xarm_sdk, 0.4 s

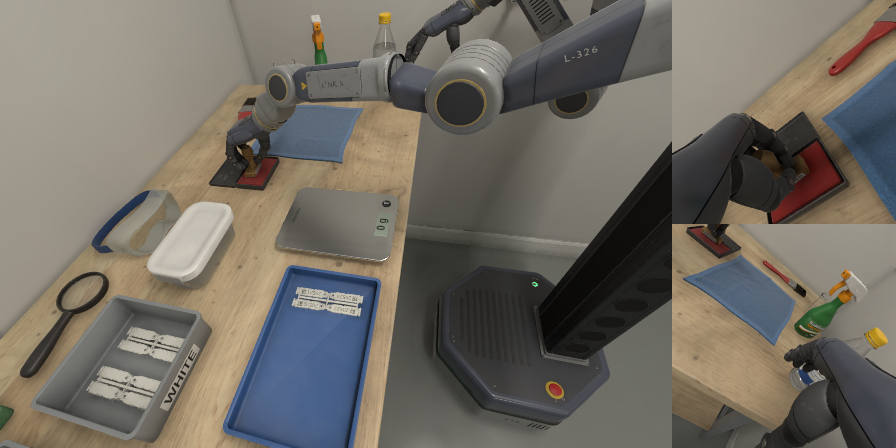R 383 -290 987, 8 0 -100, 100 -1 8, 96, tips 15 -12 123, 21 106 124, 4 106 125, -13 107 122, -28 104 102. L 762 26 902, 14 -1 -99, -99 4 -14, 5, tips 17 -42 120, 20 -58 123, 4 -65 125, -12 -65 122, -28 -62 109. Camera 388 559 1332, 23 -63 -74, -97 -24 -10
right.set_servo_cartesian([383.1, -290.4, 986.5, 175.7, -0.3, 89.7])
right.set_gripper_position(850)
right.move_thumb(14.9, -12.0, 123.1)
right.move_index(21.1, 105.6, 124.2)
right.move_middle(3.9, 106.3, 125.3)
right.move_ring(-12.5, 106.7, 121.6)
right.move_little(-28.1, 104.4, 102.2)
left.set_servo_cartesian([762.5, 26.2, 902.2, -172.1, -0.2, -92.5])
left.set_gripper_position(40)
left.move_thumb(16.7, -41.9, 120.0)
left.move_index(20.4, -58.0, 123.3)
left.move_middle(4.0, -64.9, 124.5)
left.move_ring(-12.4, -64.8, 121.5)
left.move_little(-27.9, -61.9, 109.4)

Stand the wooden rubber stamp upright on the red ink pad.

right.set_servo_cartesian([386.0, -290.6, 985.1, 175.8, -0.3, 89.7])
left.set_servo_cartesian([760.7, 26.9, 888.3, -173.0, 0.0, -92.4])
left.set_gripper_position(398)
left.move_thumb(14.4, -14.2, 124.5)
left.move_index(21.0, -75.2, 125.3)
left.move_middle(4.0, -75.2, 125.1)
left.move_ring(-12.6, -75.3, 121.6)
left.move_little(-27.5, -76.6, 109.5)
